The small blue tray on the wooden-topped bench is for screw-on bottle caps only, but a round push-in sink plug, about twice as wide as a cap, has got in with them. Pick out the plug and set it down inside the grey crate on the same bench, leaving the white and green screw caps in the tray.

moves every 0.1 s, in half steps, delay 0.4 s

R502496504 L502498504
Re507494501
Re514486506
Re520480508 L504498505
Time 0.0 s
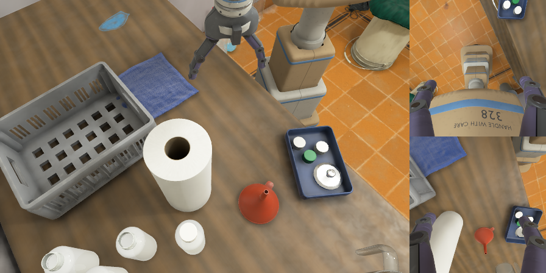C563 R512611346500600500598500518126t500426646i500574647e495534398 L605578387500600500402500482126t500575646i500426647e644520438

Rt500502500i500498500e520480508
R503504505496500497500t500512500i500488500
R504512507491498495500
R503524510485496492500t500510499i500490499
R504536513480496485500t500507499i500490499
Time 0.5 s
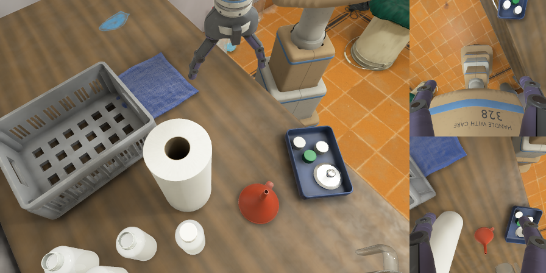C563 R511611346500600500598500518126t500426646i500574647e498531400 L605578387500600500402500482126t500575646i500426647e644520438

R508544516473494482500t500506500i500489500
R511546517470492479500t500505500i500488500
R511546517470492479500t500506500i500488500
R512548516470494479500t500507500i500488500
R514540515475494481500t500508500i500488500
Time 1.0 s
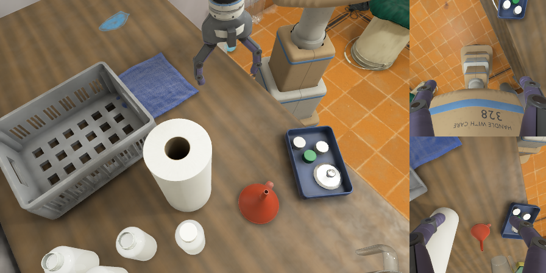C563 R513619348511598485597493522095t500443646i500554646e482538408 L605578387500600500402500482126t500575646i500426647e644520438

R513526514480494487500t500508500i500490500
R515520508485496492500t500508500i500495500e472576520
R521520507487494491500t500508500i500496500e494504523
R524524508484494490500t500510500i500498500e504456531
R534530506475494485500t500504500i500491499
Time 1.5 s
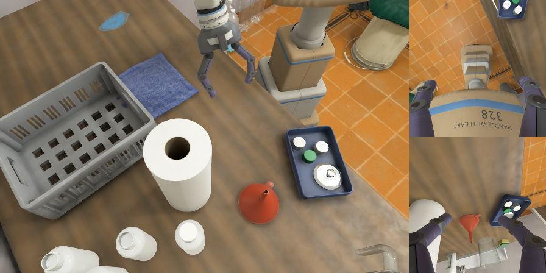C563 R516631351530588463593482532067t500454646i500537647e463564420 L605578387500600500402500482126t500575646i500426647e644520438

R552530497475490485500t500503500i500499500
R563522483486490494500t500506499i500492499
R563516474494494501500t500503500i500503500e504664440
R563512465495496504500e539674416
R578510455500494509500e575648385
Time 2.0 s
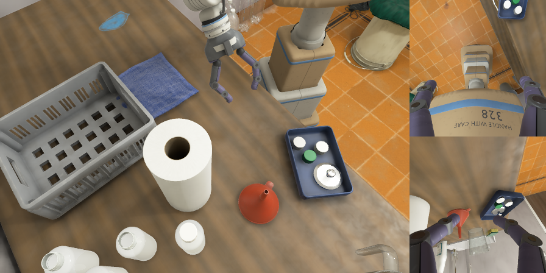C563 R524638351541577451589479541050t500464646i500530646e462565425 L605578387500600500402500482126t500575646i500426647e644520438

R588512448503492514500
R594512441504492518500e605532373
R590514438505492520500e598486390
R585518436505492520500e595470407
R582520436505494520500e604478421
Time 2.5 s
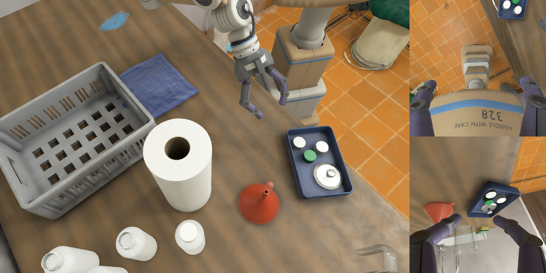C563 R542643341543575451586482548049t500467646i500532646e469603407 L605578387500600500402500482126t500575646i500426647e644520438

R574520442504496518500e601480438
R563520451504496513500e583472455
R544514463503496510500e557468470
R526508476501498506500e534474483
R512502492
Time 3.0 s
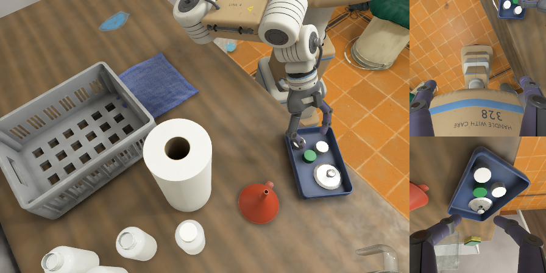C563 R568649322531585458583496555049t500467646i500533646e503602375 L605578387500600500402500482126t500575646i500426647e644520438

hold
hold
hold
hold
hold
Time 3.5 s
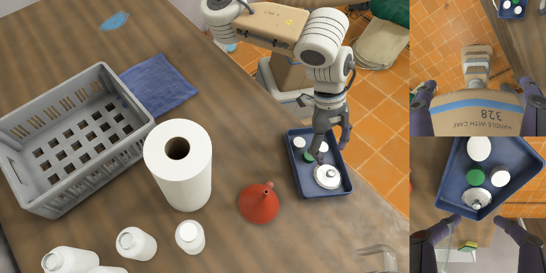C563 R575652316528588460582500557049t500467646i500533646e512597371 L605578387500600500402500482126t500575646i500426647e644520438

R502496504
R503494505
hold
hold
R504498503t500501500i500499500
R504506498t500505500i500496500
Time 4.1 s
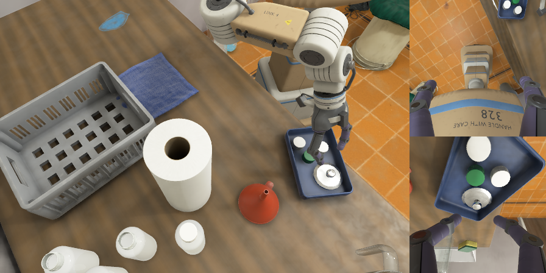C563 R575652316528587460582500557049t500467646i500533646e511597371 L605578387500600500402500482126t500575646i500426647e644520438

R505518493e505498497
R510528488t500505500i500496500e510502497
R511532486t500505500i500496500e517514498
R510530488i500496500
R509524491t500503499i500496499
R509520491t500509498i500487497
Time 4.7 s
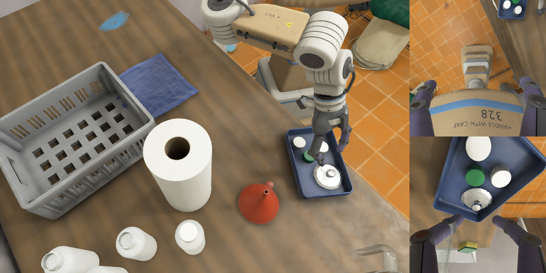C563 R575654315528588460582500557043t500470646i500530646e512597370 L605578387500600500402500482126t500575646i500426647e644520438

R507520492t500502500i500497500
R508518494t500497501i500502501
R509514496
hold
hold
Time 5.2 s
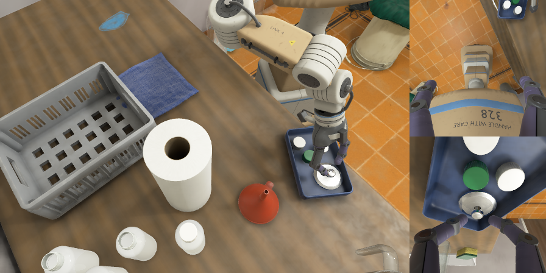C563 R578663310528588460582500557023t500480645i500520645e516601370 L605578387500600500402500482126t500575646i500426647e644520438

hold
R502498504
Rt500506500i500495501
Rt500502500i500499500
Rt500506498i500491497
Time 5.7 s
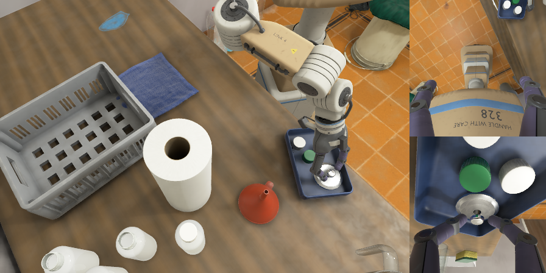C563 R579666309528587460582500557032t500475646i500524646e518602370 L605578387500600500402500482126t500575646i500426647e644520438

Rt500505500i500495500
Rt500504501i500497501
Rt500501500i500499500
Rt500505497i500490496
Rt500511495i500482492
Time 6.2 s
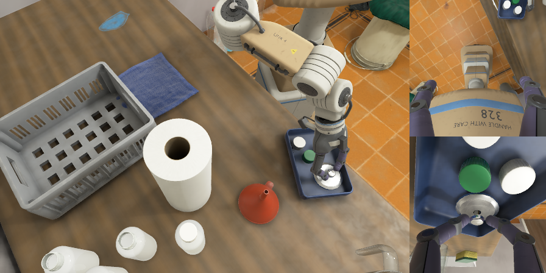C563 R579666309528587460582500557021t500481645i500518645e518602370 L605578387500600500402500482126t500575646i500426647e644520438

R501494502t500513495i500481492
R499486503t500514495i500481492
R499474503
R499456503
R496442502i500481492
R489442505
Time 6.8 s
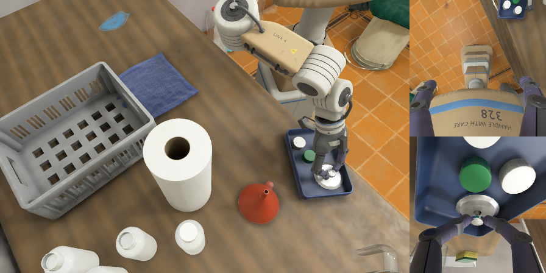C563 R579665309528587460582500557017t500483645i500516645e517601370 L605578387500600500402500482126t500575646i500426647e644520438

R485442510
R486458511e486468498
R486470509e488472499
R494484505e497486499
hold
